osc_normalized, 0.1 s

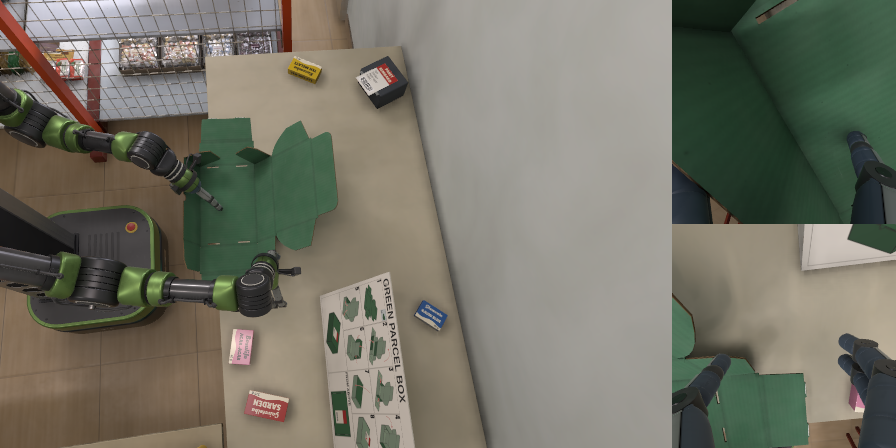R 730 -288 896, 21 -1 -98, -5 -100 0, 112, tips 0 -65 146, 12 64 147, -12 64 147. L 518 11 808, 10 -2 -99, 80 -59 10, 126, tips 0 76 145, 12 -74 146, -12 -74 147. Base. Camera 749 -535 2103, 12 30 -95, 99 -14 8

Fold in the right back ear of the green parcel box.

[0.020, 0.011, -0.095, 0.000, 0.000, 0.000, -0.78, 0.000, 0.000, 0.000, 0.000, 0.000, 0.000, 0.000, 0.000, 0.000, 0.000, 0.000, 0.000, 0.000, 0.000, 0.000, -0.87, 0.000, 0.000, 0.000, 0.000, 0.000, 0.000, 0.000, 0.000, 0.000, 0.000, 0.000, 0.000]
